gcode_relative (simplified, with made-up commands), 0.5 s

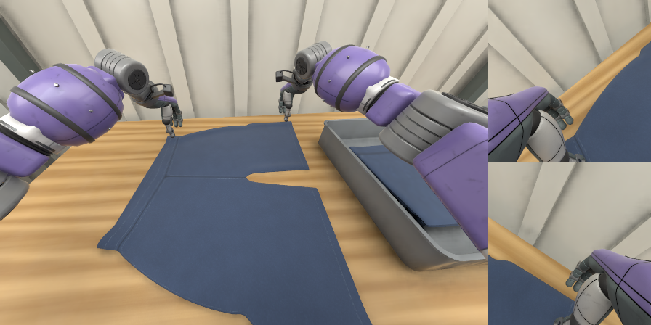R 762 -252 863, 0 0 -100, 100 -10 0, 50, tips 15 14 124, 21 79 125, 4 80 125, -12 80 122. L 715 143 863, 0 0 -100, -99 17 0, 49, tips 15 -15 124, 21 -79 125, 4 -79 126, -12 -80 122. Base. Head -9 43. Camera 210 -13 1151, 72 -11 -68, -15 -99 0

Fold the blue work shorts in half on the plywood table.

T1 G91 G1 X-3.6 Y1.4 Z-24.3 A-0.6 B-0.4 C0.0 S50.1
T2 G91 G1 X-2.2 Y2.0 Z-24.3 A0.2 B0.0 C-0.4 S49.7
